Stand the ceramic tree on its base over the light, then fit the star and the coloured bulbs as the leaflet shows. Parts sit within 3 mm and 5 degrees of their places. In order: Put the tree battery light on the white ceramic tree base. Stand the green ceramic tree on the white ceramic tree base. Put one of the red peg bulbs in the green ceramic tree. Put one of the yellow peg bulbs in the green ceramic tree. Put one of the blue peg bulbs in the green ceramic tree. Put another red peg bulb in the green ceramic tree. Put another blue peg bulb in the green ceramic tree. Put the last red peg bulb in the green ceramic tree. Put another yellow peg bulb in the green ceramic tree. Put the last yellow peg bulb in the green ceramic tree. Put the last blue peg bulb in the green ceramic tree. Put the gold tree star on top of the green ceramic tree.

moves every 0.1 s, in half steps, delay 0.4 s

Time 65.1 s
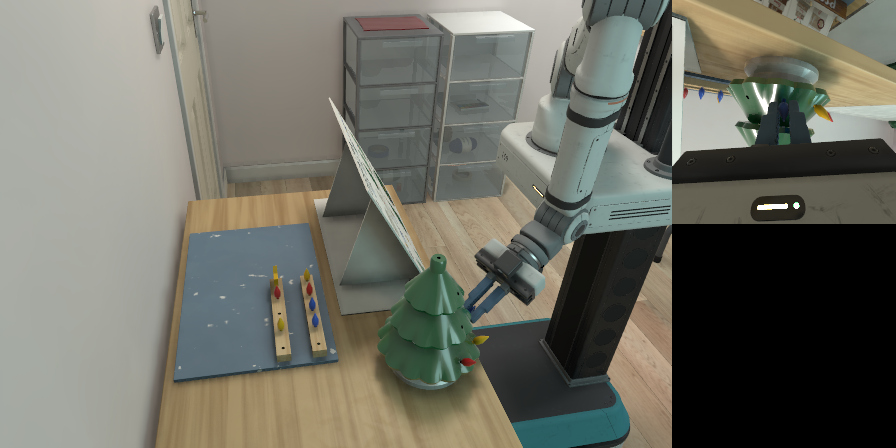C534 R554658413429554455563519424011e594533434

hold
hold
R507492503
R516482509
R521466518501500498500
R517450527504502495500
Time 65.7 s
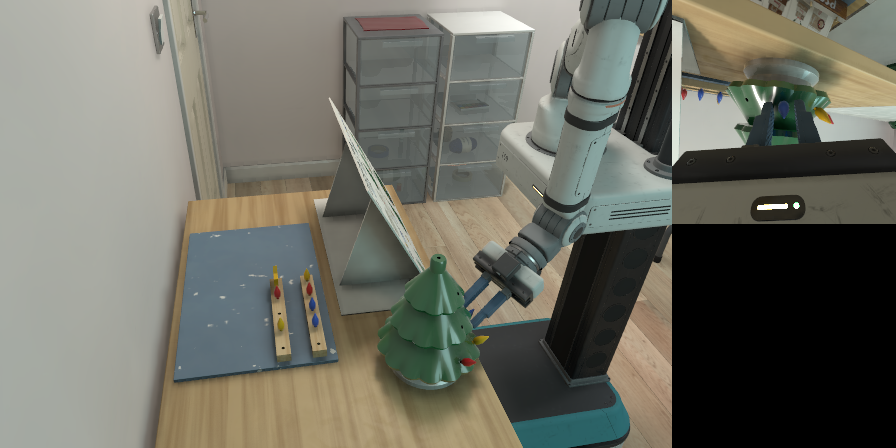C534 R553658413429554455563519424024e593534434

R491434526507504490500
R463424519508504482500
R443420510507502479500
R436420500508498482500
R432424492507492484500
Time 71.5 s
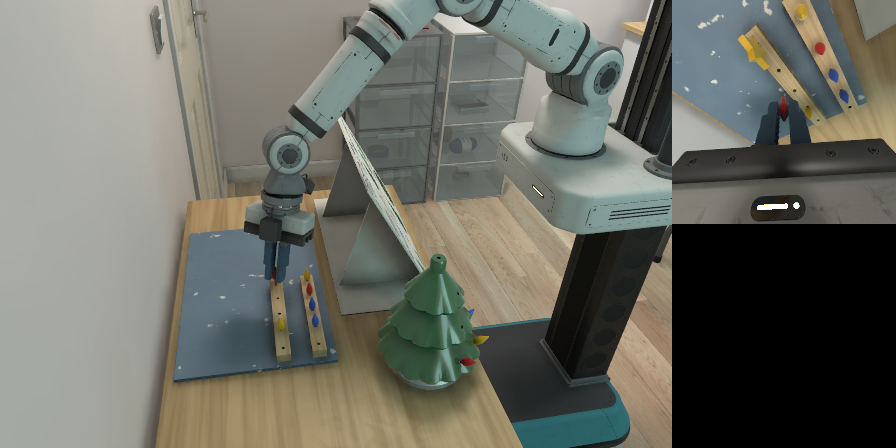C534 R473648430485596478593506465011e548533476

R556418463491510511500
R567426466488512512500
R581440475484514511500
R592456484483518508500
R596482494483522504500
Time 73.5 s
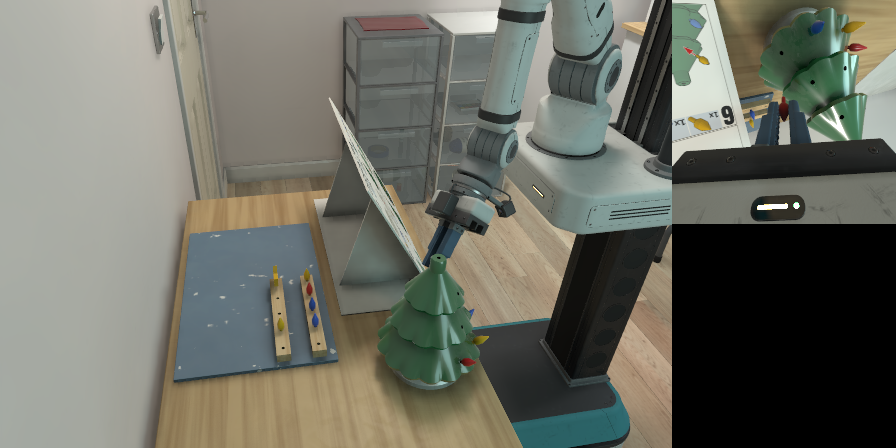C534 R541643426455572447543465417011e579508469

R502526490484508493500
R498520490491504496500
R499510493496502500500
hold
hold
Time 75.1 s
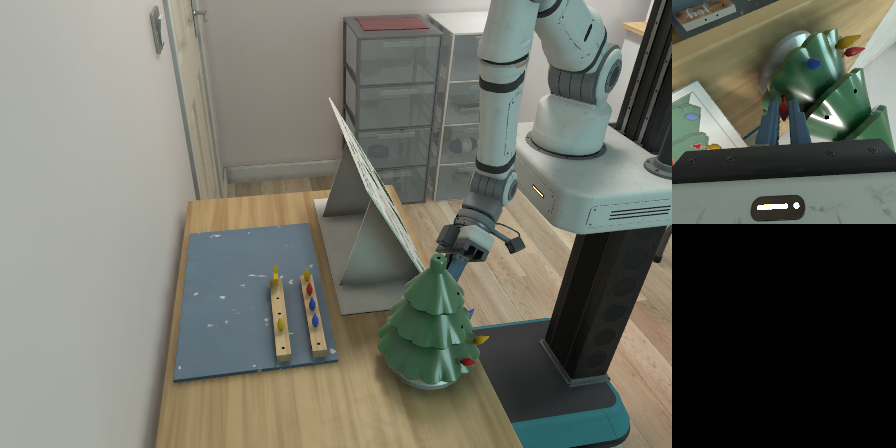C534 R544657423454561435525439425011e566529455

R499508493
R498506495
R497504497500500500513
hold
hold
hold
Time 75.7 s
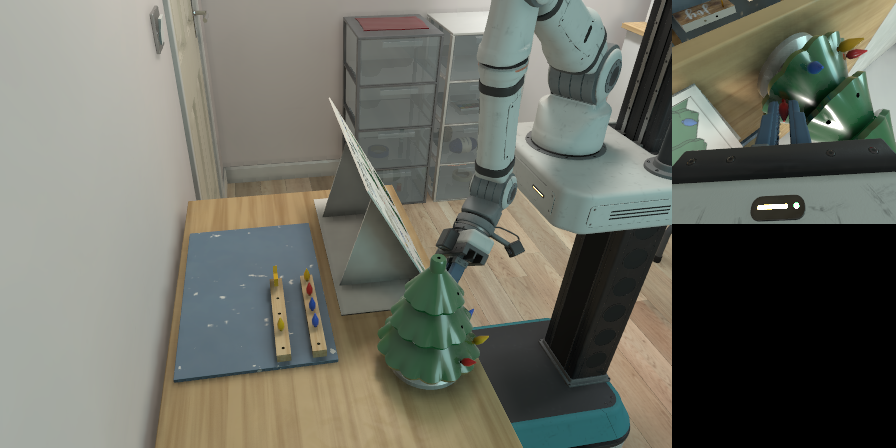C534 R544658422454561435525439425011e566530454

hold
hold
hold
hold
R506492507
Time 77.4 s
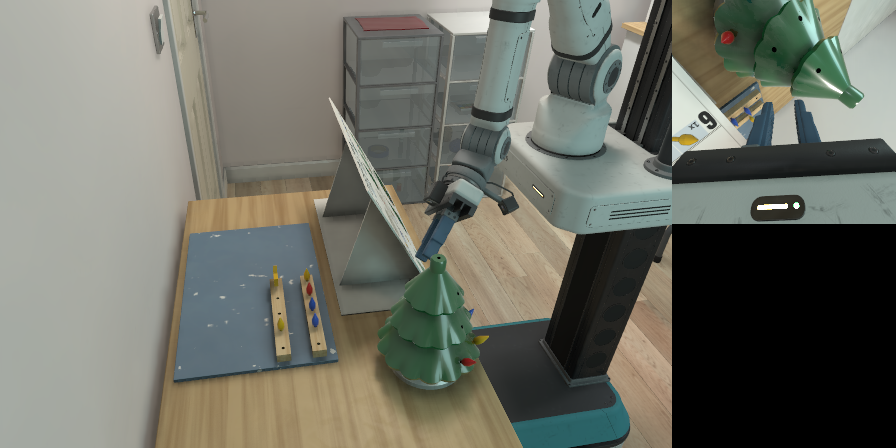C534 R533629421451558435518434427024e581503476

R436444467511518485500
R436468467514520482500
R439490471520522480500
R445514476521524481500
R450534485522524484500
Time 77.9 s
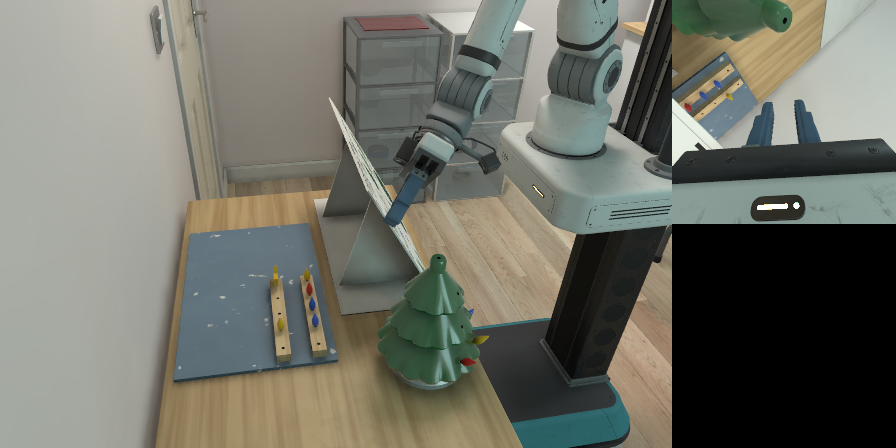C534 R517607412449565443503436424024e590496483

R450550493524524486500
R458562497524524484500
R466574503524524484500
R472584509525524487500
R476590520526522490500
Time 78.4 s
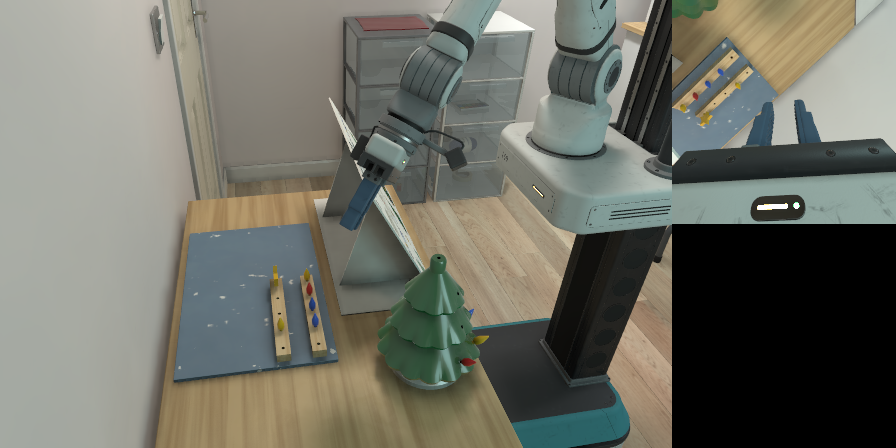C534 R501610406452582468476453415024e581505473

R480596526526522490500
R483598534526524490500
R488598538526522492500
R491588540520518494500
R495574535516514494500
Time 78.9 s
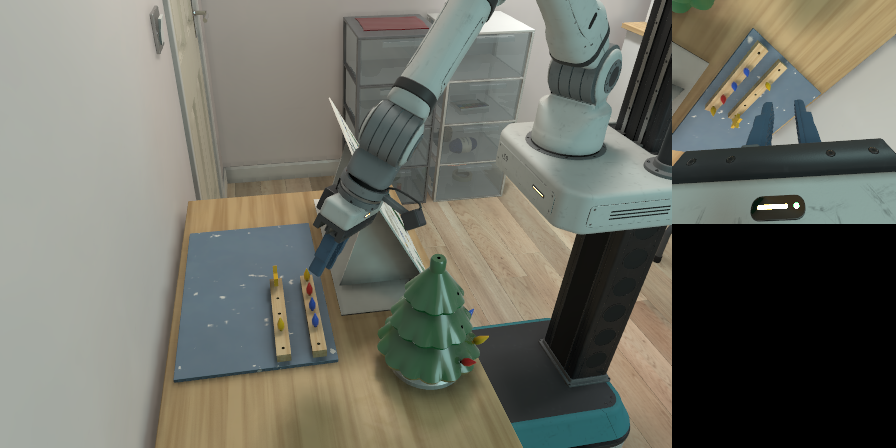C534 R492632409460592499452478415024e568524459

R498552525511508496500
R501532513507504499500
R502512505
hold
R500500500
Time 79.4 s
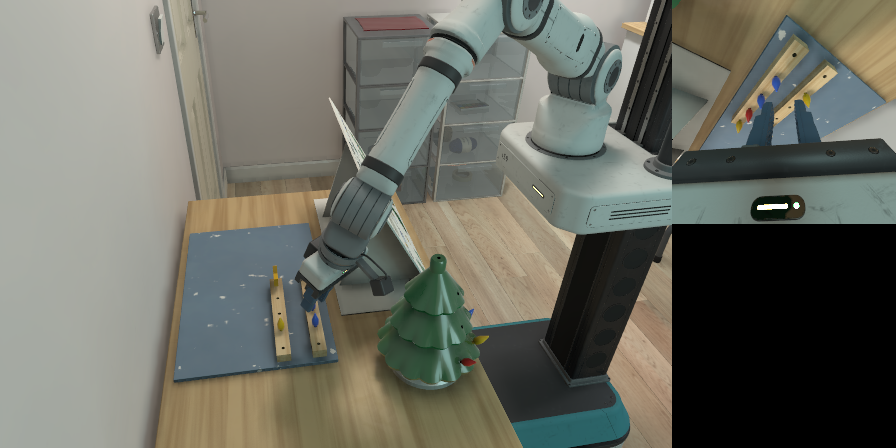C534 R490656418469592524437499423024e559541452

hold
hold
R500506500
R500514500
R500526500
R500532500
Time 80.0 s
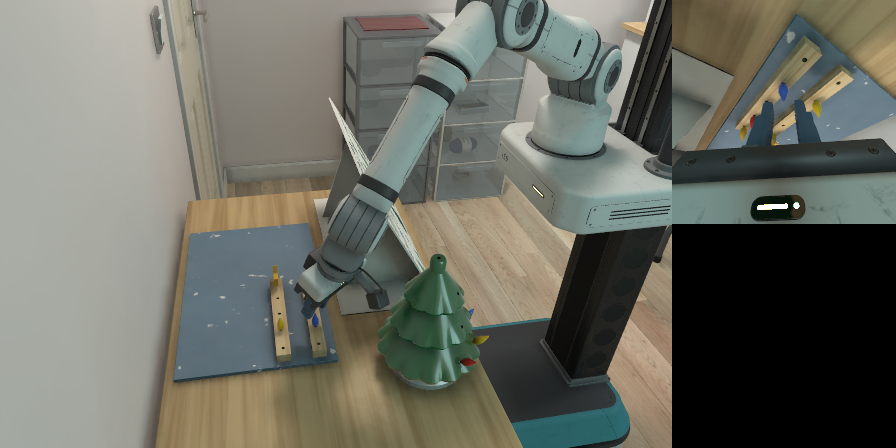C534 R490659419470592526436501423024e558543452

R500528500
R500518500
R500508500
hold
R500500500
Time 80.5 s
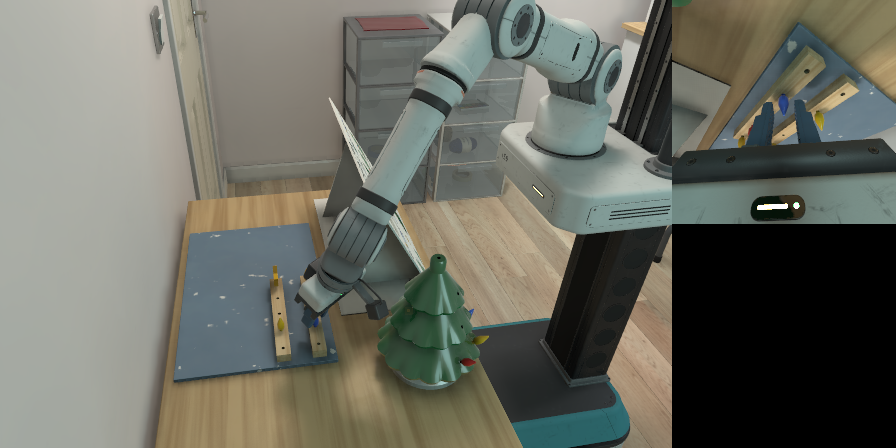C534 R490665419470592526436501423024e557546451

R500500500500500500476
hold
hold
hold
hold
hold
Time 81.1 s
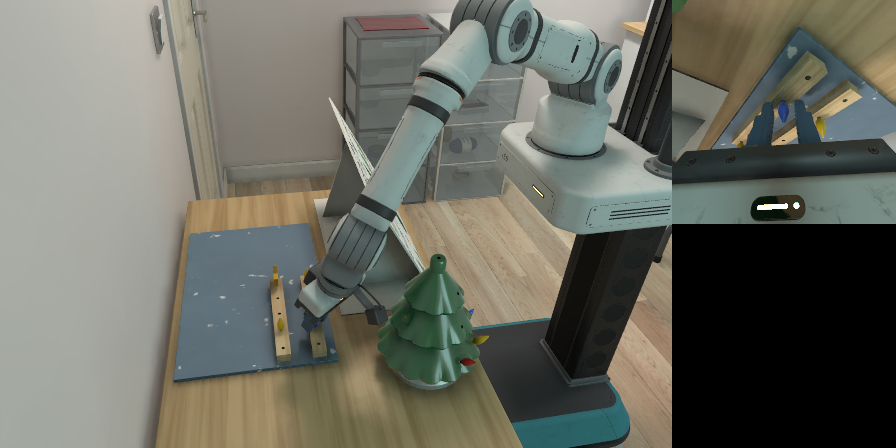C534 R489667419470592526436501423019e557548450

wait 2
R500488500
R500476500
R505460493
R510450483503502503500
R521442461508502508500
R534440443510500511500
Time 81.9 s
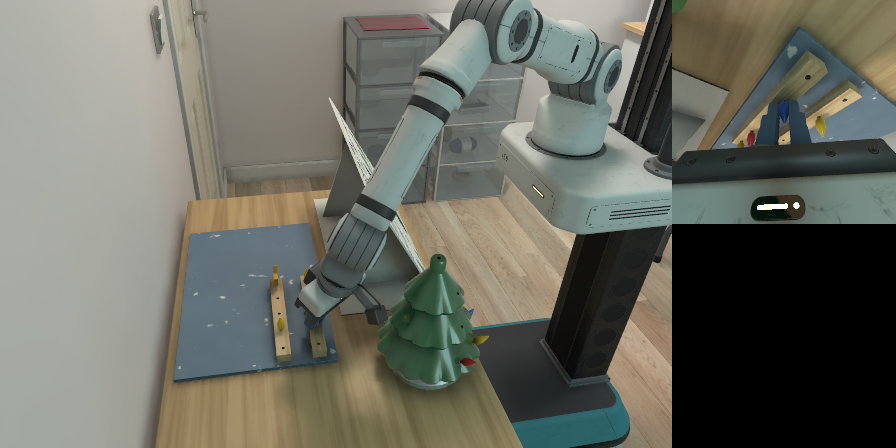C534 R489665419470592526436501423011e557547451

R544442434511500514500
R553448434513502515500
R559454436513502515500
R565458441512502516500
R572462446513502519500
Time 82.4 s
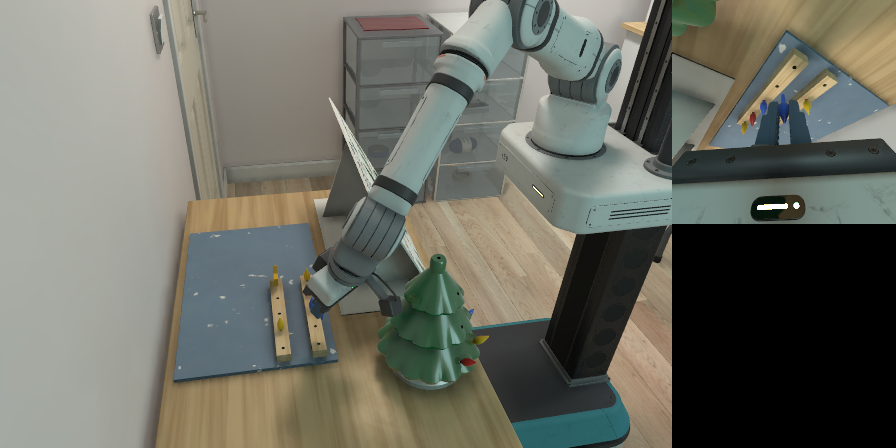C534 R494652412465589530435501424011e564542447

R578466451515502520500
R584474458517500521500
R589478467516500522500
R593484478516500522500
R594492489520498524500
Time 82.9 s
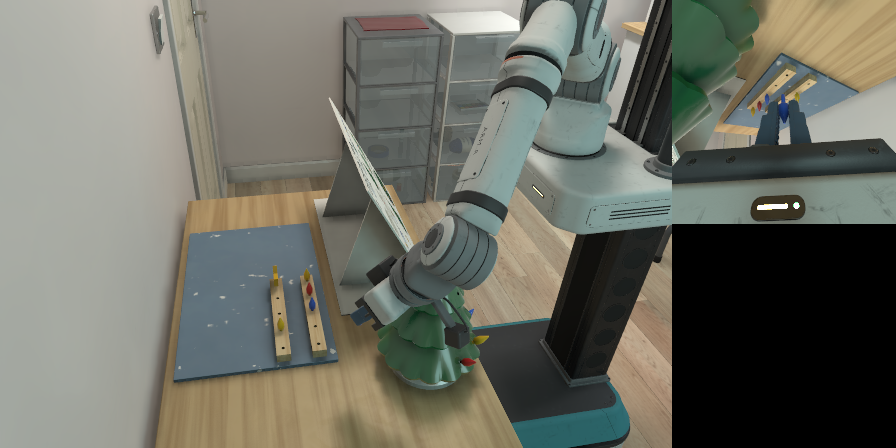C534 R513639393451577542434499425011e582542434

R591504503522498525500
R585514516522496525500
R567522527521496522500
R545526531519496517500
R521524527511498509500
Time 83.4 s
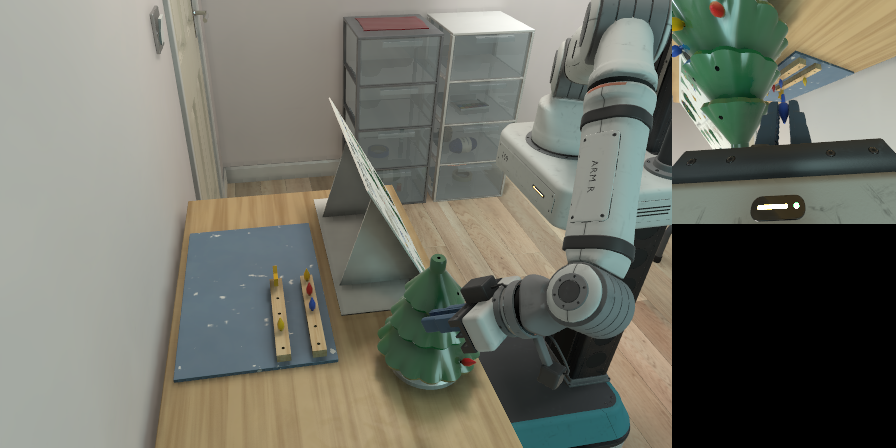C534 R538635386436556552435498424011e599546426

R505518519505498504500
R498510510502500501500
hold
hold
hold
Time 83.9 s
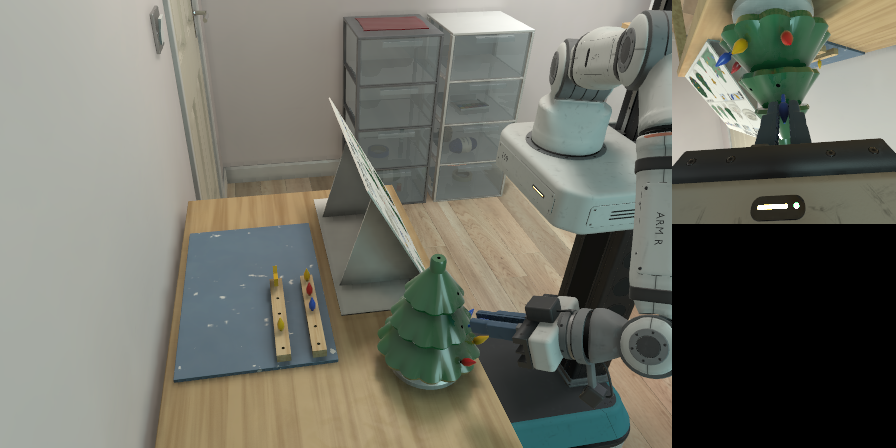C534 R551640393427537557438499421011e606550422

R497500503
R494504504500502500500
R494506504
R494506504
R496506505
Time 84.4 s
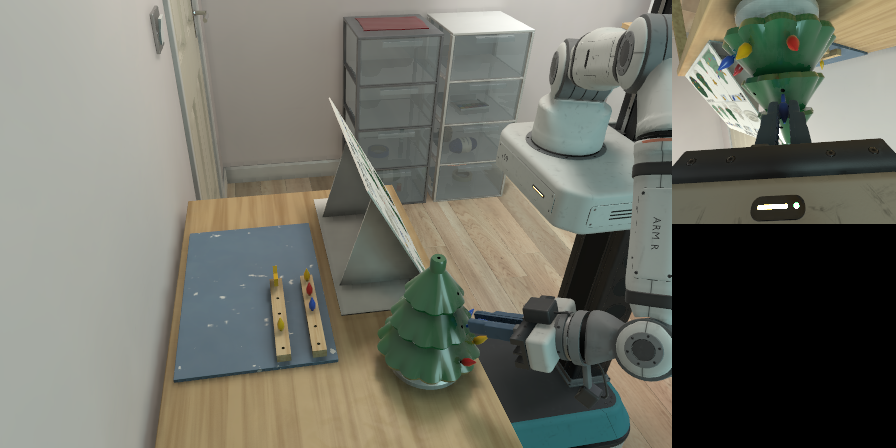C534 R550641394427537557438500421011e606551422

R496506505
hold
hold
hold
R497504503
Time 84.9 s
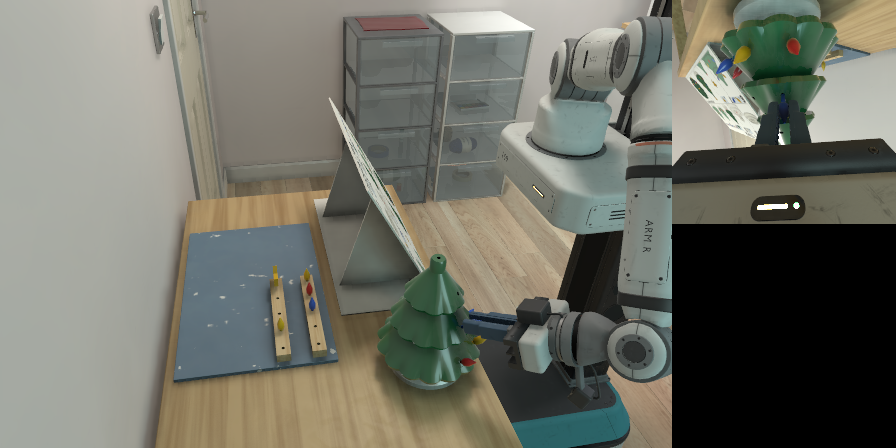C534 R549643395427537558437500422011e605552422

R494508504
R494508504
R497504503500500500513
hold
hold
hold
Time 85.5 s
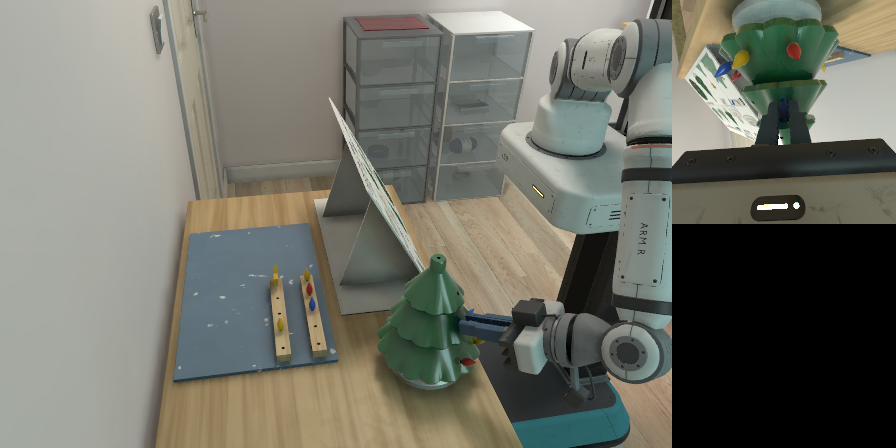C534 R548645396427537558437500422011e604553421

hold
hold
R507492494
R515484487
R517470477496502498500
R507458468492504494500
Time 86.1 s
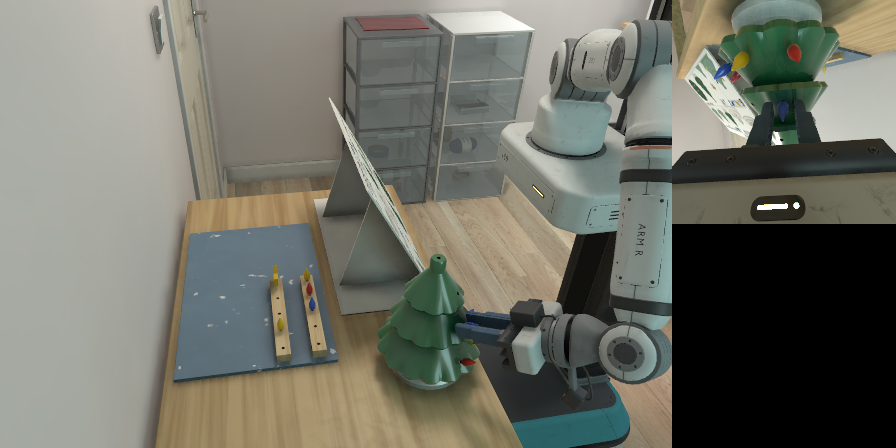C534 R547645396427537558437500422024e604553421

R472450468486508487500
R435450478480512480500
R413462494478512475500
R407474507477510472500
R406486520480510471500
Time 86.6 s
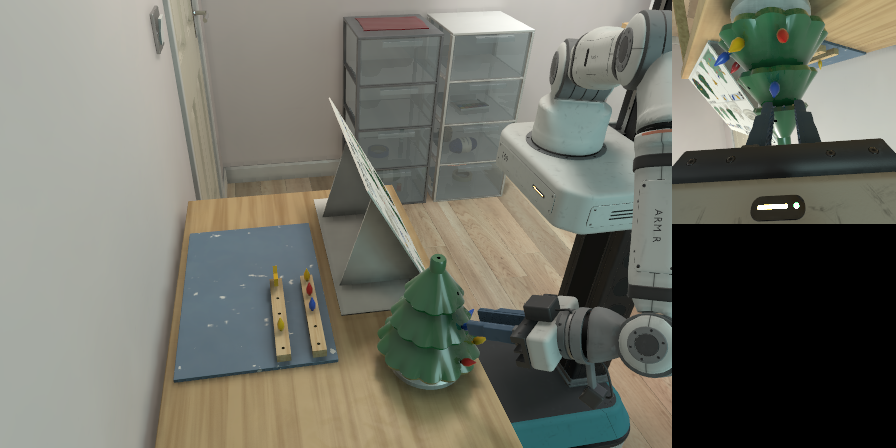C534 R548636389431544558435498424024e604548423

R407500533481508468500
R410514546481504468500
R418522553483502469500
R428530560484502467500
R434538565481500468500
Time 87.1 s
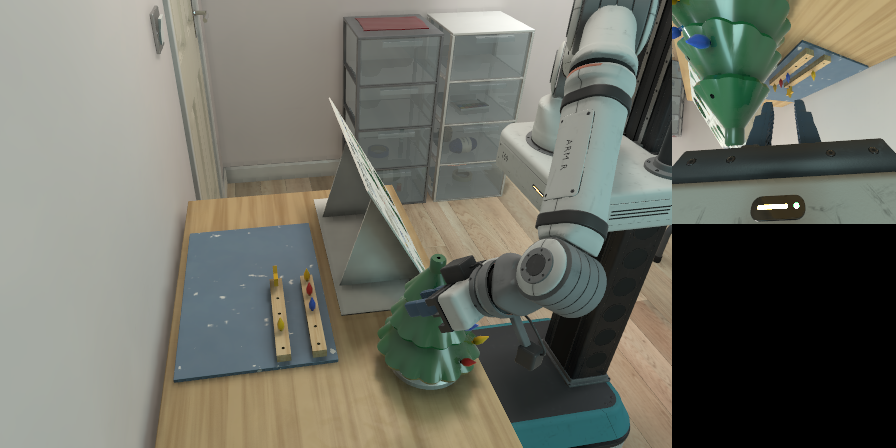C534 R525630391450568554428501431024e590542431

R441544570481498470500
R448546573478498471500
R456550575475496472500
R460550576475496473500
R461548579472496479500
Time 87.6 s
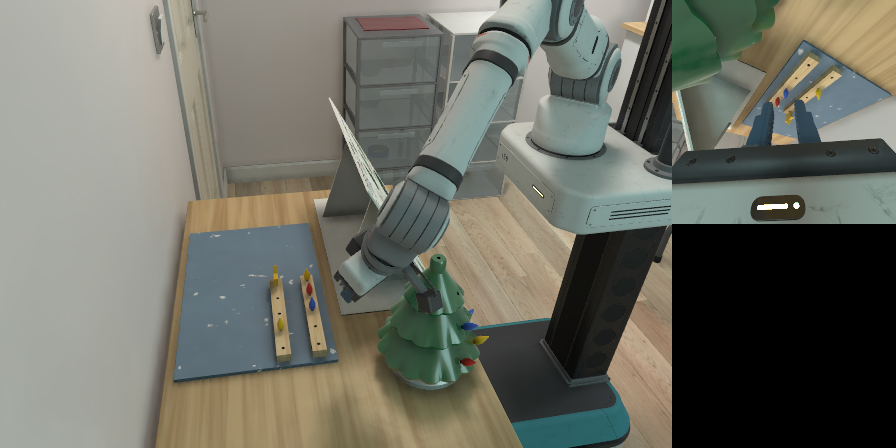C534 R505638408475587541429512431024e571538444

R464546578469498482500
R465538570470498489500
R467530560473498497500
R477524538480498500500
R487520519
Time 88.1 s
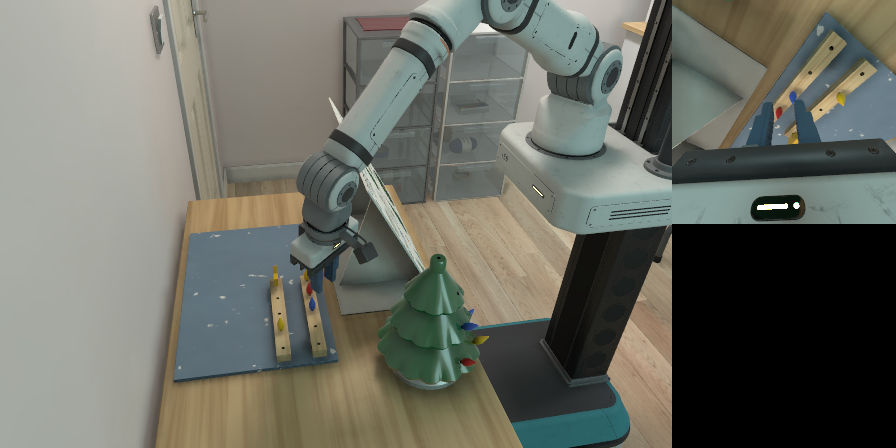C534 R492653431498599515434510425024e553536463

R495512507497500501500
hold
hold
hold
R501506498
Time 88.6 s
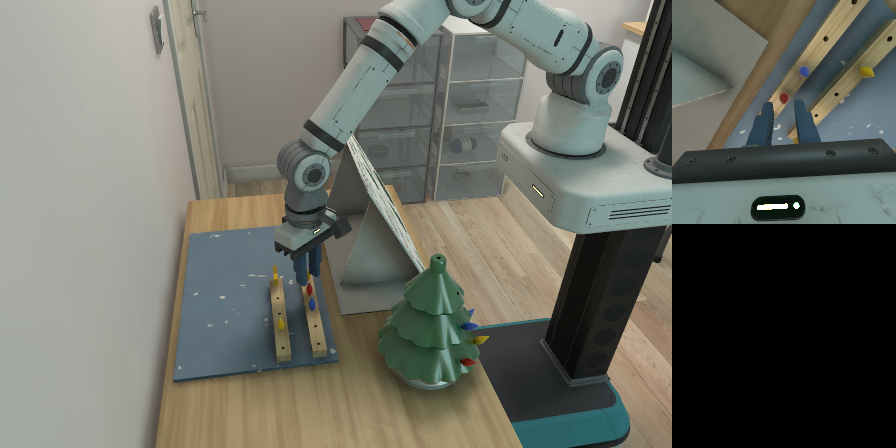C534 R487659440500600501436500423024e547537472

R500514500
R502526501
R502534501
R500528500
R500518500
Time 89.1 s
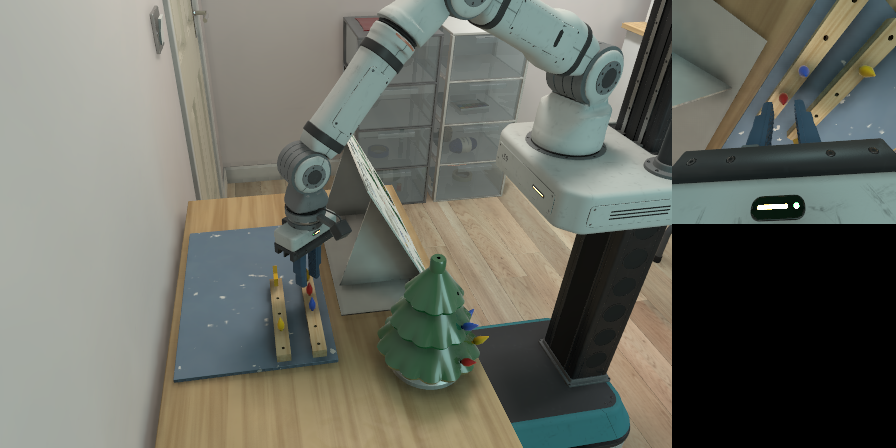C534 R487661440499600500435500424024e547538472

hold
R500502500
R500500500500500500476
R500500500
hold
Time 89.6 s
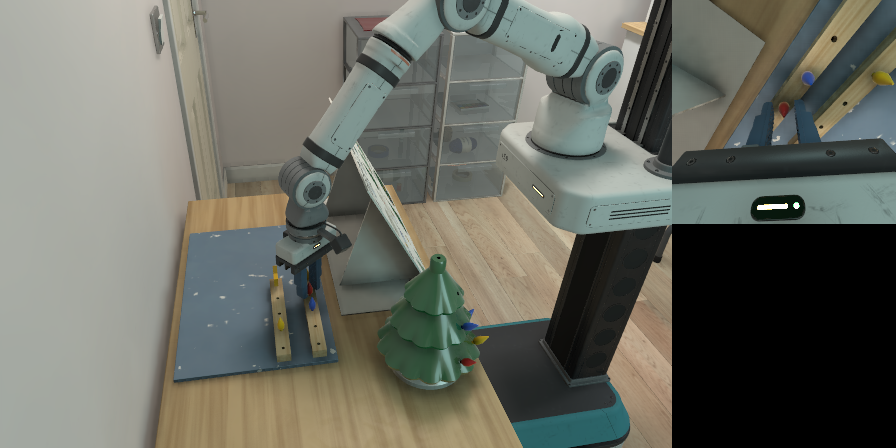C534 R487667440499600501435500424024e545542471

hold
hold
hold
R500486500
R501472498
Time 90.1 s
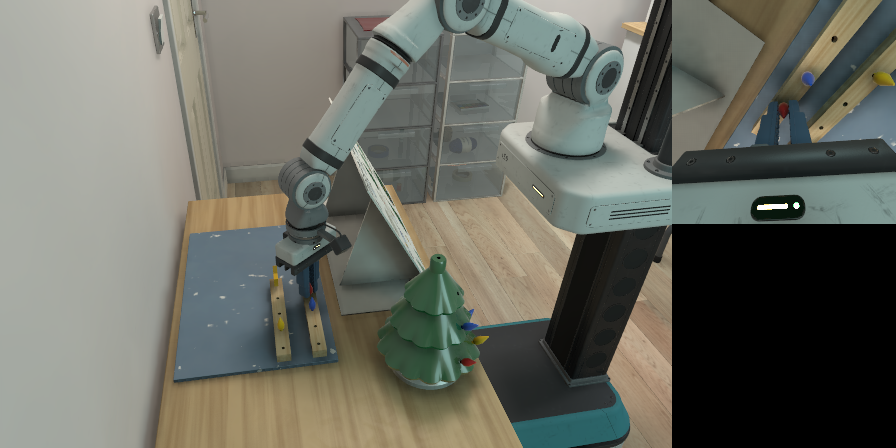C534 R487667440499600501435500424011e545542471

R502456486501498503500
R501446468501494507500
R507436444503490512500
R515434426506486516500
R526438415507484518500
R533444414506484520500
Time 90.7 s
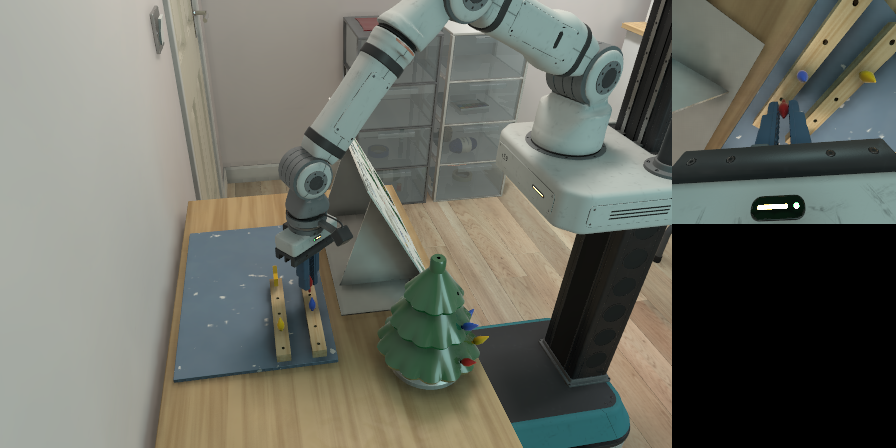C534 R487658437497600501437499422011e548537470

R543448416506484520500
R553452420506482520500
R562456424506482520500
R569460428506482520500
R576464433506482520500
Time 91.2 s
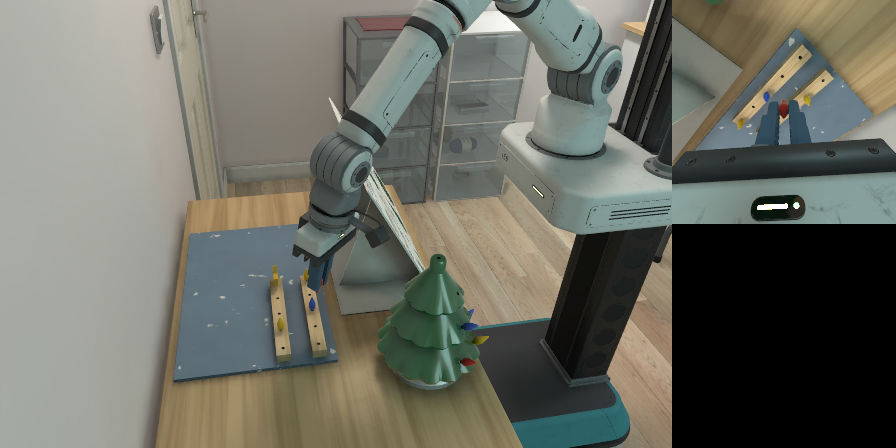C534 R493644417481598505448494415011e559529462

R581470440506482520500
R588476449506480520500
R593480458506478520500
R600488472507478523500
R603494484507476523500
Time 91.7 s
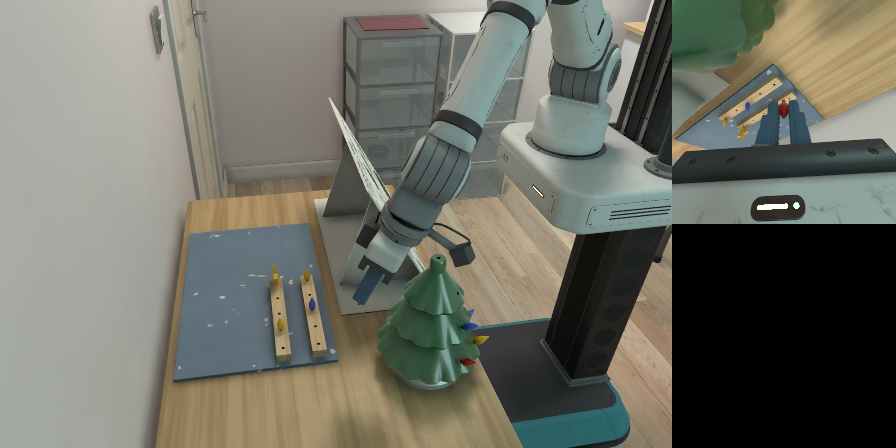C534 R513632395459591506467491406011e580521451

R601504503507474523500
R595514522507474523500
R583526545508474521500
R567534562508474517500
R540540568508478512500
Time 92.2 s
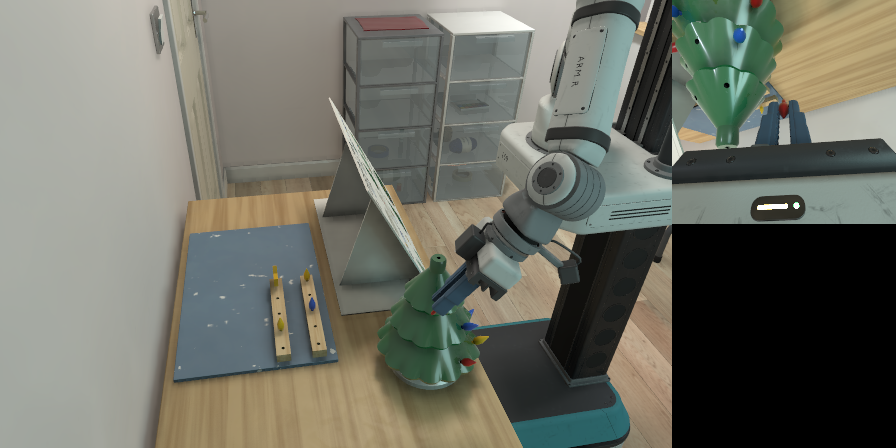C534 R538629388442582501488492401011e595515448

R516542564505486509500
R499536543505492504500
R490524522
R492512508
hold
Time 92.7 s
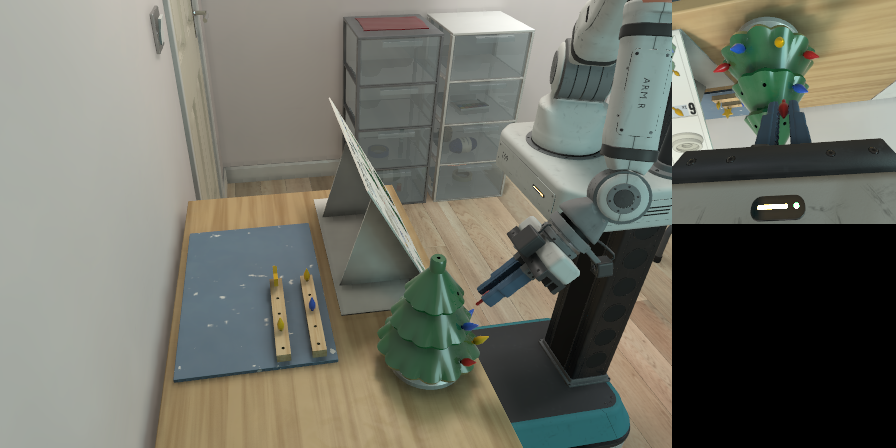C534 R556639404430571491513500401011e607512447

hold
hold
R496502500
R494504499
R494506499
R494506499
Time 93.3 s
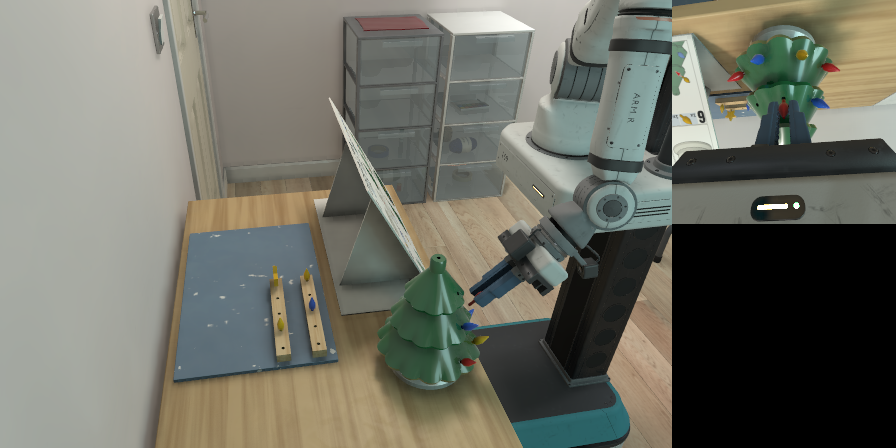C534 R555642407430571491514501401011e606514446

R494506499
R494504499
R496502500
hold
hold
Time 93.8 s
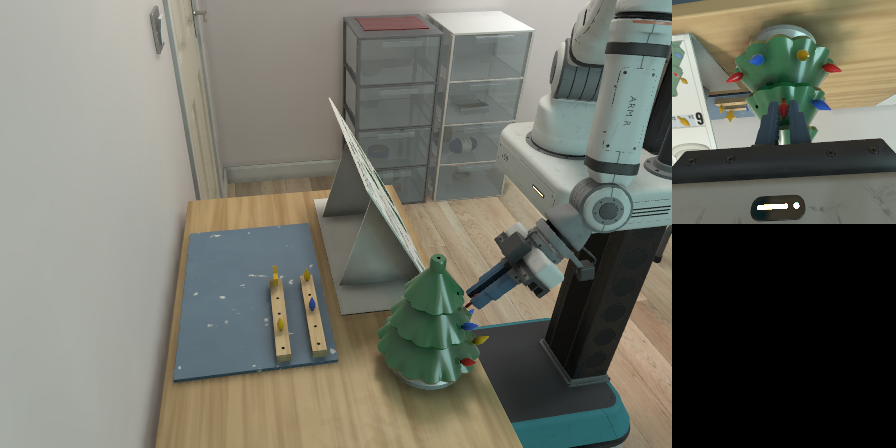C534 R553643407430571491514501401011e604515445

R496504500
R492508499
R492508499
R496504498500498500513
hold
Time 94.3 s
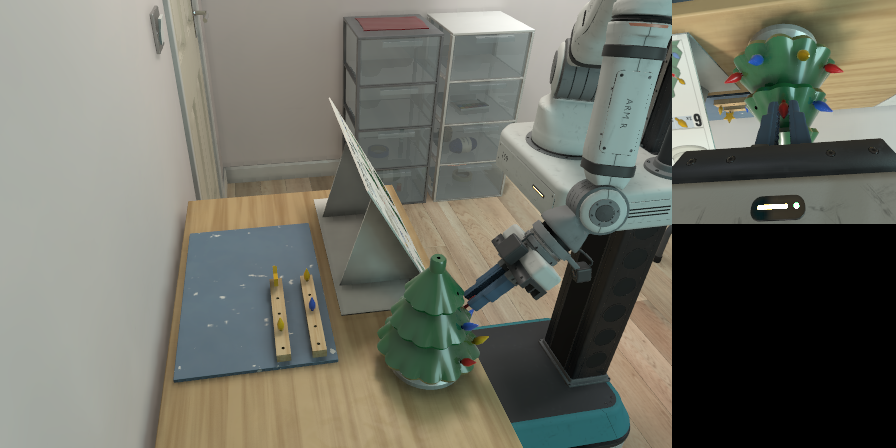C534 R552644407430571491514501401011e604515445

hold
hold
hold
hold
R508492501
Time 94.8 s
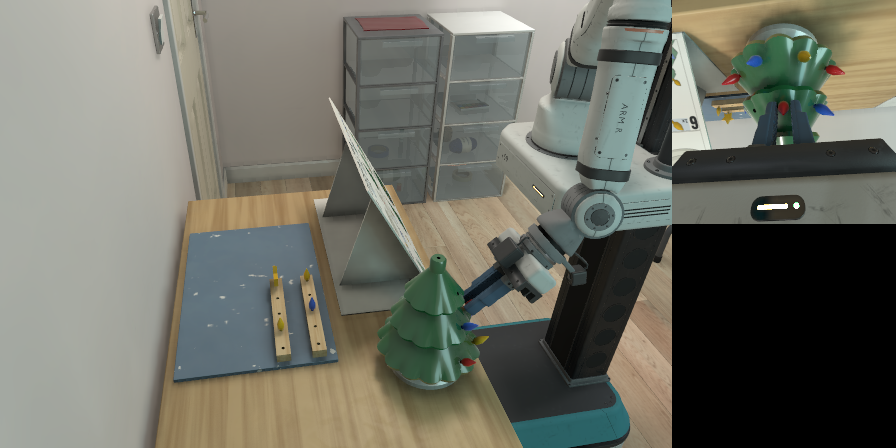C534 R551645406430571490515501401023e603517444

R517480501
R524464491498498499500
R522452475495492496500
R498448445492482492500
R470450419491476492500
R447454411490472493500
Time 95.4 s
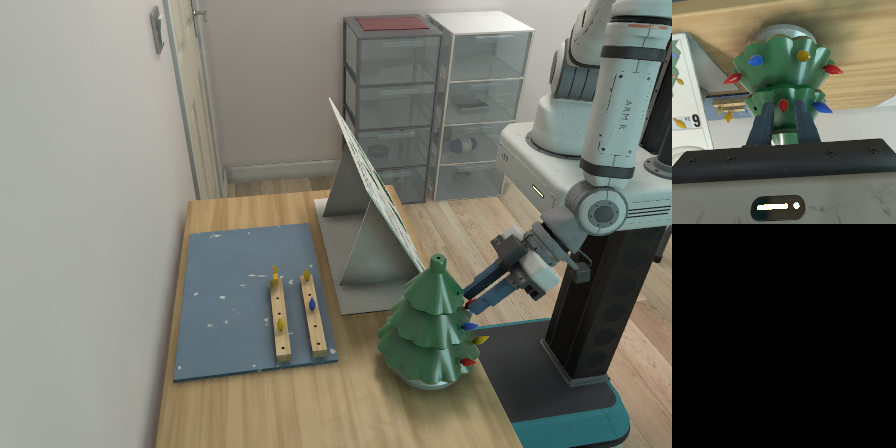C534 R554642406430571490515501401024e605513446

R438458414492468494500
R429462423495466498500
R419466431496466498500
R409472443497464501500
R401478457501462503500
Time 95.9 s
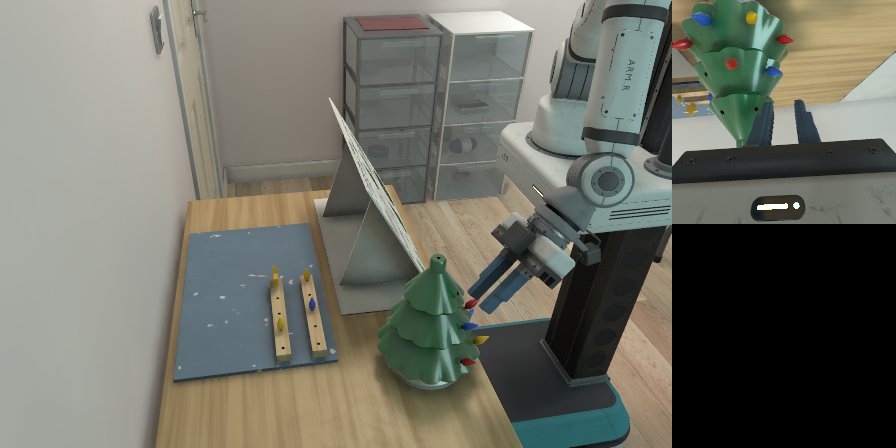C534 R548629388439574471534492406024e601509454

R398490475505462504500
R395502491507464505500
R396514509509464504500
R398522523511466505500
R405530537512468503500
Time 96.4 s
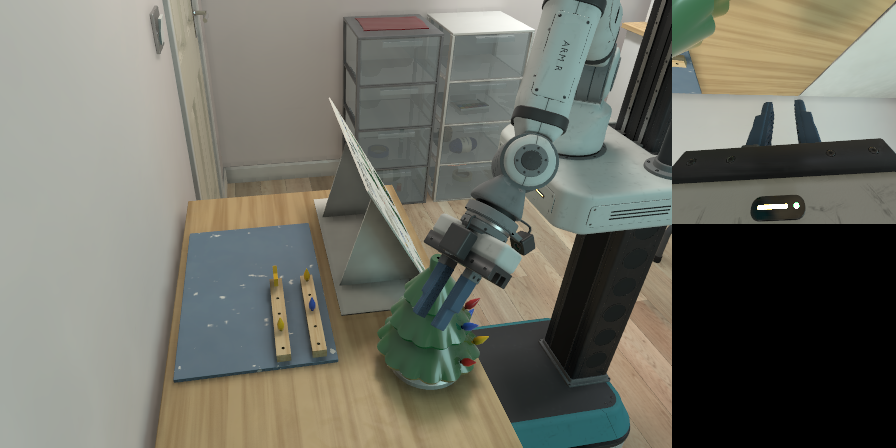C534 R527622373450573454560491421024e589512456

R415540550513470501500
R423546560513472501500
R432552566513474499500
R442556573514476498500
R452560579512478497500
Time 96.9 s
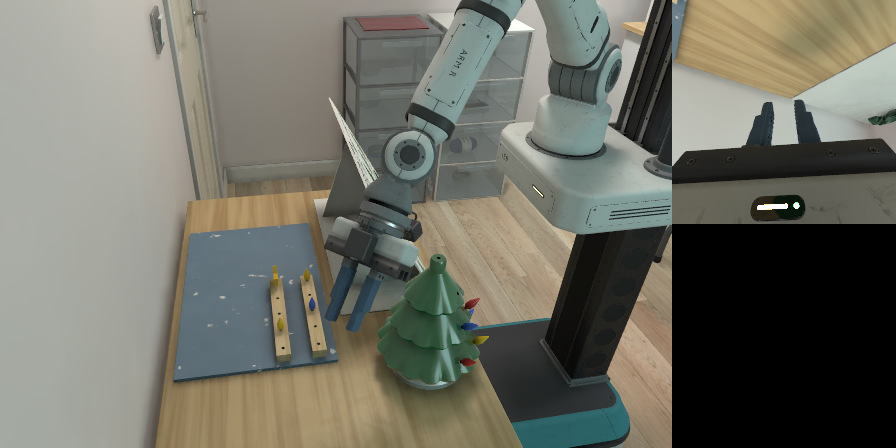C534 R497628379466577447585500447024e566524460

R461562583513478495500
R468564582512480492500
R478562575510482493500
R485558563507486494500
R493542541506492496500
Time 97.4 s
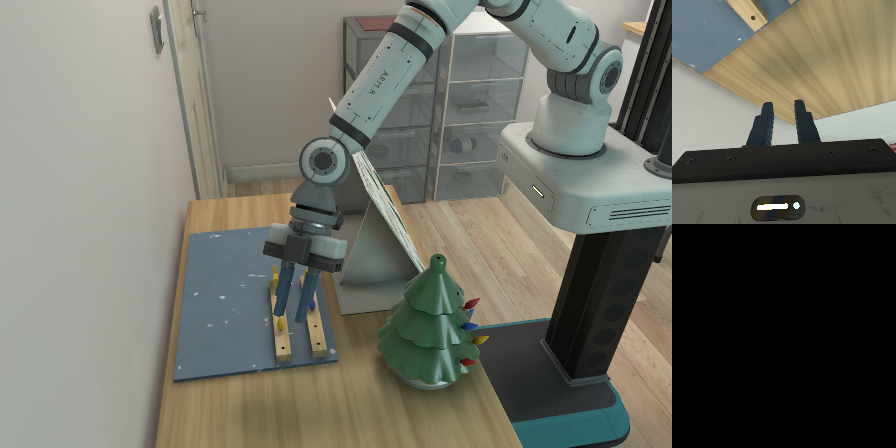C534 R481643398480584450595504469024e551535468

R499528522503496497500
R501514507
hold
hold
hold
